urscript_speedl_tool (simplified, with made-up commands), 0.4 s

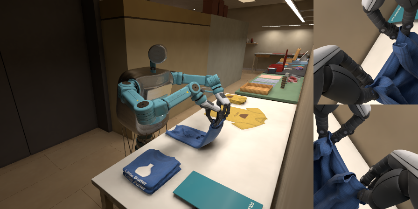R 301 430 885, 10 99 -3, 95 -10 -28, 0, tips 14 45 122, 22 55 125, 3 54 125. L 384 431 976, 4 100 -9, -40 10 91, 0, tips 16 -36 125, 22 -51 126, 7 -49 126. Base. Camera 1413, 0 34 94, 100 1 0

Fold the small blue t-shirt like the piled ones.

right: speedl(in_tool([0.000, 0.000, 0.000, 0.00, 0.00, 0.00]), a=5)
right: rq_move(255)
right: set_thumb([0.000, 0.000, 0.000])
right: set_index([0.000, 0.000, 0.000])
right: set_middle([0.000, 0.000, 0.000])
left: speedl(in_tool([0.000, 0.000, 0.000, 0.00, 0.00, 0.00]), a=5)
left: rq_move(255)
left: set_thumb([0.000, 0.000, 0.000])
left: set_index([0.000, 0.000, 0.000])
left: set_middle([0.000, 0.000, 0.000])
set_base([-0.168, 0.017, 0.000])
